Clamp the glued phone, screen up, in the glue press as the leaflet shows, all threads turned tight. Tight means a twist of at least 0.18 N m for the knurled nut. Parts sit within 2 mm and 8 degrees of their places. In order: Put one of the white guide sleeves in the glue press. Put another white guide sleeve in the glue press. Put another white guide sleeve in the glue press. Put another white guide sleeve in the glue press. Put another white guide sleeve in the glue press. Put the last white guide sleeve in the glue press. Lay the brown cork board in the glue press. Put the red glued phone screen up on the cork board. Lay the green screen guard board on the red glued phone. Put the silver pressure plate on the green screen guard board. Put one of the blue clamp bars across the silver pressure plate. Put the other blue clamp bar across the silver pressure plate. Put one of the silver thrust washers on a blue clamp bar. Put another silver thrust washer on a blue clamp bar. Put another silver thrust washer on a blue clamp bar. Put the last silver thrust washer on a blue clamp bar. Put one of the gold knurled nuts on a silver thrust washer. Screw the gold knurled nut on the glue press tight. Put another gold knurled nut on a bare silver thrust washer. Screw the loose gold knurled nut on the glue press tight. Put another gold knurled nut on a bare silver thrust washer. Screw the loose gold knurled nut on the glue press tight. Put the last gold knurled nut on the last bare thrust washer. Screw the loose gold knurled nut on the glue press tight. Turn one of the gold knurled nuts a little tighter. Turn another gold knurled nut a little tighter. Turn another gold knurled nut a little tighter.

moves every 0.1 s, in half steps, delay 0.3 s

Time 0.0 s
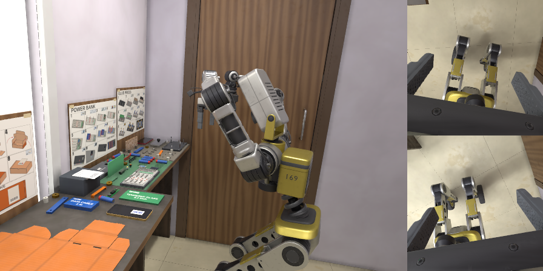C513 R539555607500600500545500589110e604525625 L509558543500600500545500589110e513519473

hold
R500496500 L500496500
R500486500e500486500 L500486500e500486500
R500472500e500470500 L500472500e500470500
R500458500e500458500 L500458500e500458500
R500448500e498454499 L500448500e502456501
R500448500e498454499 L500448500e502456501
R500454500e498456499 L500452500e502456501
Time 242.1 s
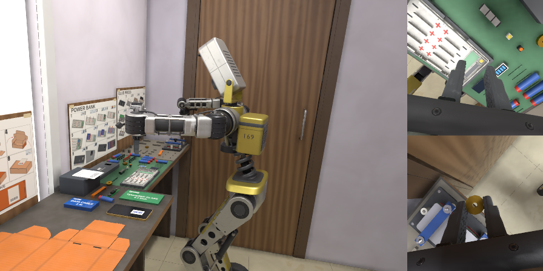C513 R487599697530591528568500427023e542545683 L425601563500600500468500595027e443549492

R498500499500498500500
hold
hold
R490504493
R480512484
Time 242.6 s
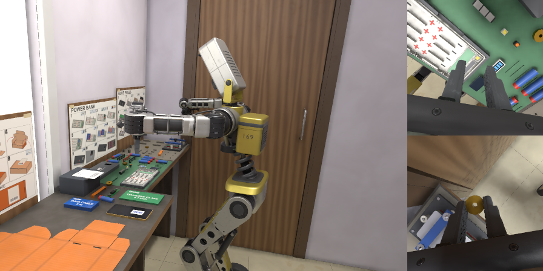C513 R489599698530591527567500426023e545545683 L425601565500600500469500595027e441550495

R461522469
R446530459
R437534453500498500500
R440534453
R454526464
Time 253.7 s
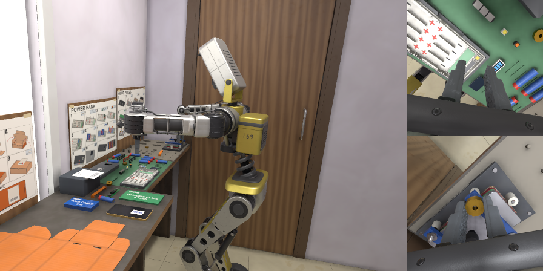C513 R470615684500600500429500430023e542553682 L425601565500600500469500595027e441549495

R501500498499614502500
R501500498499614502500
R501500498500614500500
R501500498500614500500e500498500
R500500500500612500500
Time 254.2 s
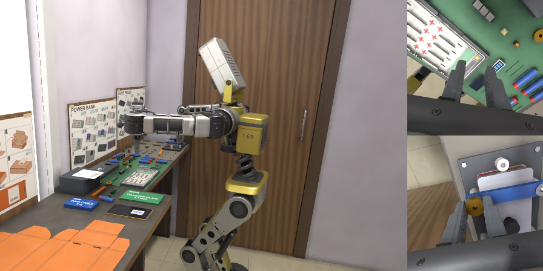C513 R470615684500600500403500526023e542553682 L426601565500600500469500595027e441549495

R500500500499606502500
R500500500499568502500
R500500500500526500500
hold
hold
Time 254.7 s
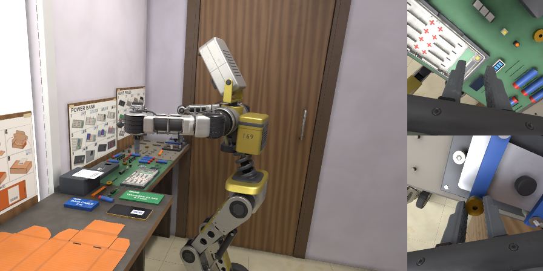C513 R470615684500600500467500595023e542553682 L426601565500600500469500595027e441549495

R500500500500454500510
R500500500500408500509e497494501
R500500500500388500500
R500498500500386500500
R500500500500386500500
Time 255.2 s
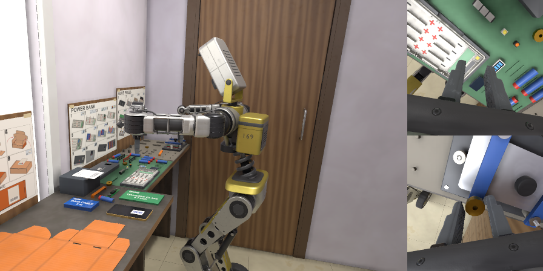C513 R470615684500600500452500588033e542553682 L426601565500600500469500595027e441549495

R500500500500386500500
R500500500500386500500
R500500500500386500500
R500500500500388500500e500496500
R500500500502388501500
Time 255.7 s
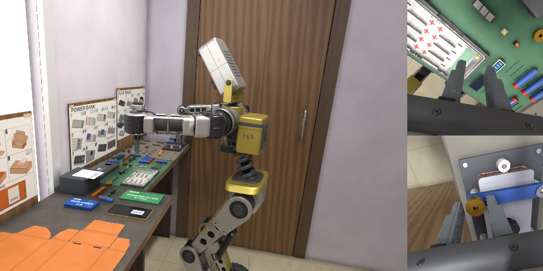C513 R470615684500600500400500503032e542553682 L426601565500600500469500595027e441549495

R500500500502386501500
R500500500500386500500
R500500500500386500500
R500500500500386500500e497492501
R500500500500386500500
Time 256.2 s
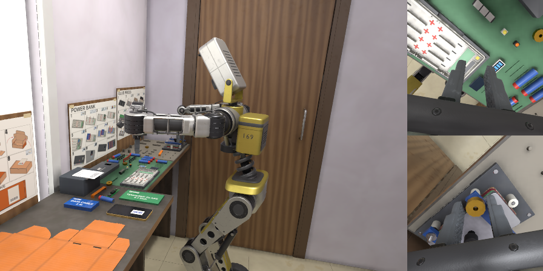C513 R470615684500600500447500415032e542552682 L426601565500600500469500595027e441549495

R499498502500388500500
R500500500500388500500
R500500500500386500500
R500500500500386500500
R500500500500386500500
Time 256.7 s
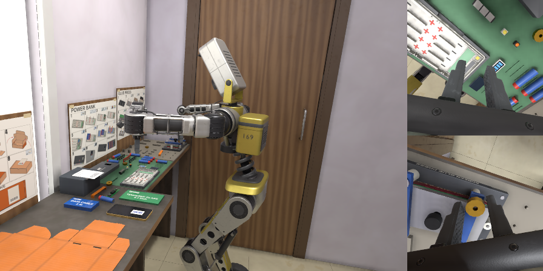C513 R470615684500600500545500411032e542552682 L426601565500600500469500595027e441550495

R500502500500386500500
R500500500500386500500
R500500500500388500500e500496500
R500500500500388500500
R500500500500386500500
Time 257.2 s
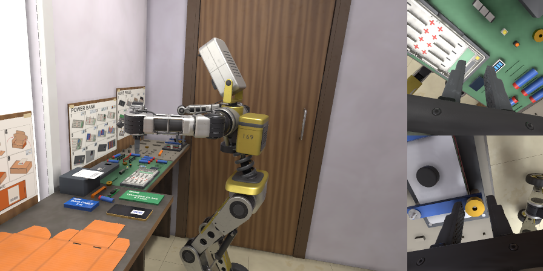C513 R470615684500600500600500494032e542553682 L426601565500600500469500595027e441550495

R500500500500394500500
R500500500500432500500
R500500500500482500484
R500500500500542500500
R502500501500588500500e502492501
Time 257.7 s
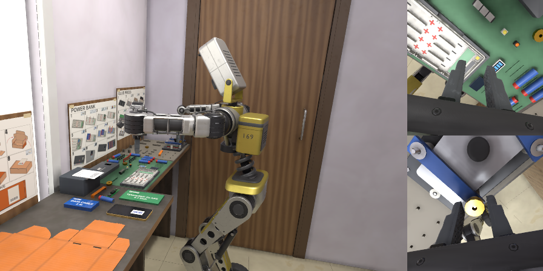C513 R470615684500600500561500580032e542552682 L426601565500600500469500595027e441549495

R500500500500610500500
R500500500500614500500
R502500501500614500500
R502500501500614500500
R502500501500614500500
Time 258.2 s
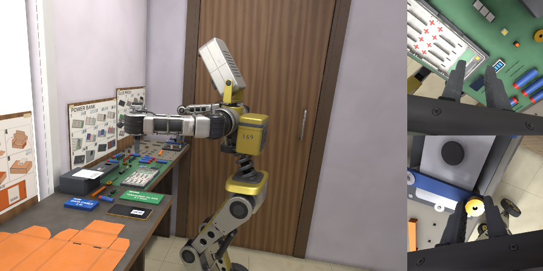C513 R470615684500600500594500533024e542552682 L425601565500600500469500595027e441550495

R502500501500614500500
R502500501500614500500
R502500501500614500500e497496501
R502500501500614500500
R502500501500614500500
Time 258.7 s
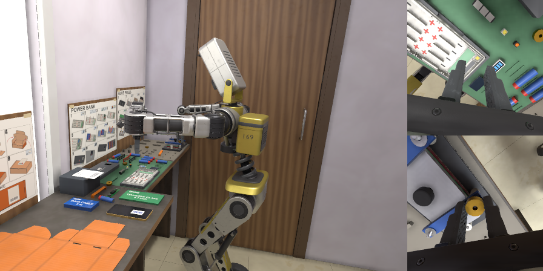C513 R470615684500600500576500435024e542552682 L425601565500600500469500595027e441550495

R502500501500612500500
R502500501500612500500
R502500501500614500500
R502500501498614499500e500496500
R502500501498614499500
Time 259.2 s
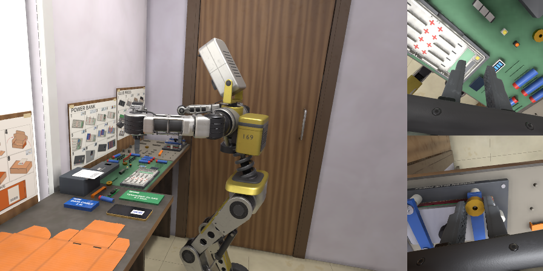C513 R470615684500600500484500401024e542552682 L425601565500600500469500595027e441550495

R502500501500614500500
R502500501500614500500
R502500501500614500500
R502500501500614500500
R500500500500614500500e500496500
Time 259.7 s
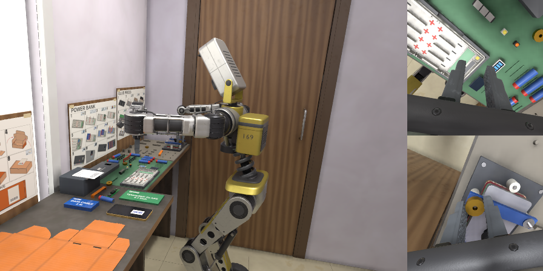C513 R470615684500600500407500464024e542552682 L425601565500600500469500595027e441550495

R500500500500614500500
R500500500500614500500
R500500500500614500500
R500500500500606500500
R500500500500566500500
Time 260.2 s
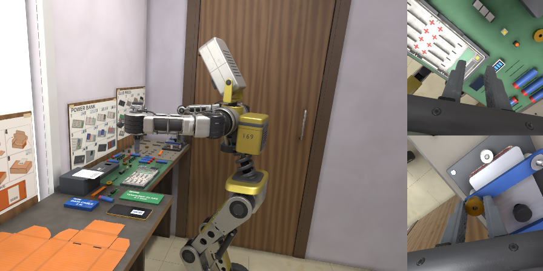C513 R470615684500600500422500562024e542552682 L426601565500600500469500595027e441549495

R500500500500526500500
hold
hold
R500500500500452500510
R502500501500406500508e502490501
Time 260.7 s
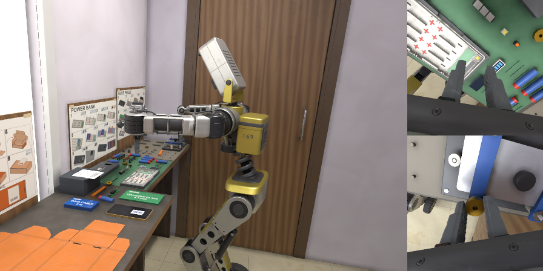C513 R470615684500600500472500596024e542553682 L426601565500600500469500595027e441549495

R502500501500388500500
R500500500500388500500
R498500499500386500500
R500500500500386500500
R500500500500386500500
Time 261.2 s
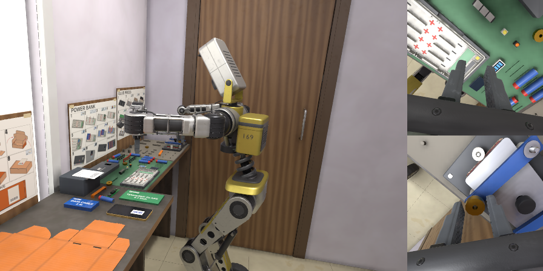C513 R470615684500600500420500561032e542552682 L426601565500600500469500595027e441550495

R500500500500388500500
R500500500500388500500
R500500500502386501500
R500500500502386501500e497494501
R500500500500386500500
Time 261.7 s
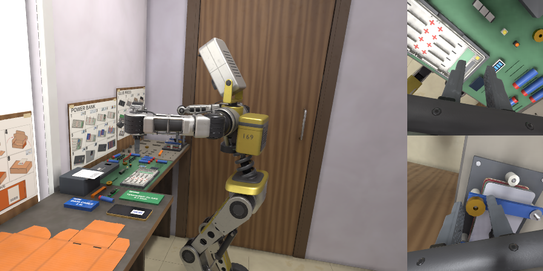C513 R470615684500600500407500463032e542553682 L426601565500600500469500595027e441550495

R500500500500386500500
R500500500500386500500
R500500500500388500500
R500500500500388500500
R500500500500386500500
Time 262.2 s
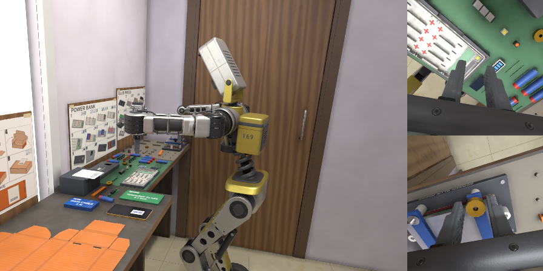C513 R470615684500600500486500401032e542552682 L426601565500600500469500595027e441549495

R500500500500386500500e497492501
R500500500500386500500
R500498500500386500500
R500500500500386500500
R500500500500388500500
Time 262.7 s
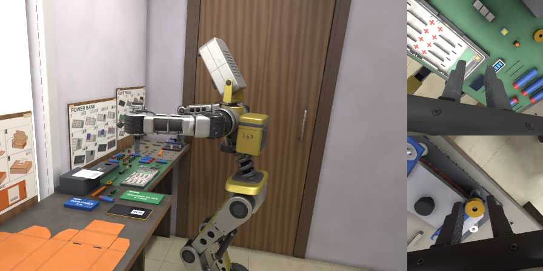C513 R470615684500600500578500437032e542552682 L426601565500600500469500595027e441550495

R500500500500388500500
R500500500500386500500
R500502500500386500500
R500500500500394500500
R500500500500432500500
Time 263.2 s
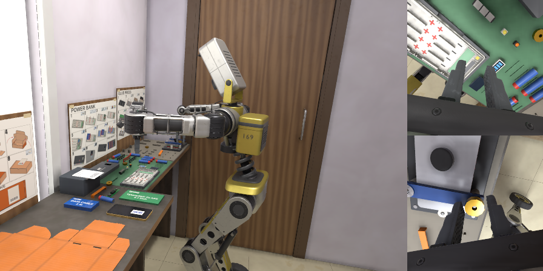C513 R470615684500600500594500535032e542552682 L426601565500600500469500595027e441550495

R500500500500482500484e500494500
R500500500500542500500
R499500502500588500500
R501500503500610500500
R501500503500614500500
